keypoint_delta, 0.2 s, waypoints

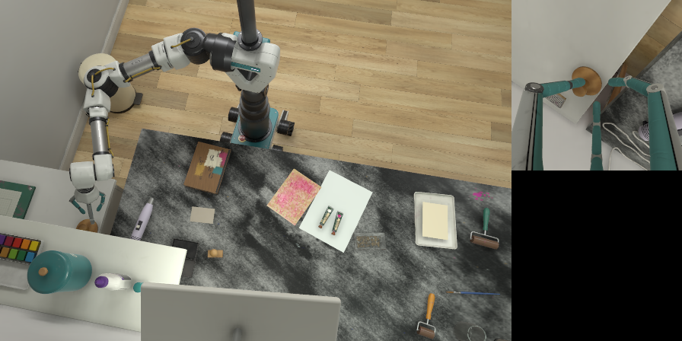R -686 1403 250, -27 91 -32, 96 21 -21, 48, tips 0 -31 199, 26 15 199, -26 15 199. Base. Camera 1484, -1 96 30, 100 1 0

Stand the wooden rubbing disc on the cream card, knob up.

R499502497495501504504503502t500500500i500500500m500500500 B500500500
